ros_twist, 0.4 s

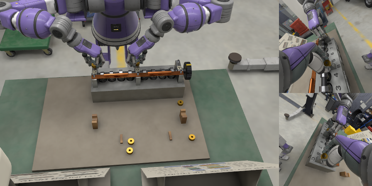R 351 -105 152, 0 -1 -100, 17 98 -1, 19, tips 15 30 124, 24 64 126, 7 65 125, -10 40 61. L 355 85 152, 0 2 -100, -27 96 2, 22, tips 15 -28 125, 24 -66 126, 6 -65 126, -10 -40 66. Base. Camera 1259 4 1001, -65 7 -76, 9 100 1

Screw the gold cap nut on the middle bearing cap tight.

right_twist: {linear: {x: 0.002, y: -0.002, z: -0.002}, angular: {x: -0.01, y: 0.00, z: 0.95}}
right_gripper: {position: 0.027}
right_thumb: {thumb_x: -0.001, thumb_y: -0.012, thumb_z: -0.001}
right_index: {index_x: 0.002, index_y: 0.013, index_z: 0.001}
right_middle: {middle_x: 0.002, middle_y: 0.012, middle_z: 0.001}
right_ring: {ring_x: 0.000, ring_y: 0.000, ring_z: 0.000}
left_twist: {linear: {x: 0.001, y: -0.001, z: -0.003}, angular: {x: 0.01, y: 0.00, z: -0.95}}
left_gripper: {position: 0.004}
left_thumb: {thumb_x: 0.001, thumb_y: -0.021, thumb_z: -0.008}
left_index: {index_x: -0.001, index_y: 0.010, index_z: -0.006}
left_middle: {middle_x: 0.000, middle_y: 0.008, middle_z: -0.006}
left_ring: {ring_x: 0.000, ring_y: 0.000, ring_z: -0.008}
cmd_vel: {linear: {x: 0.000, y: 0.000}, angular: {z: 0.000}}
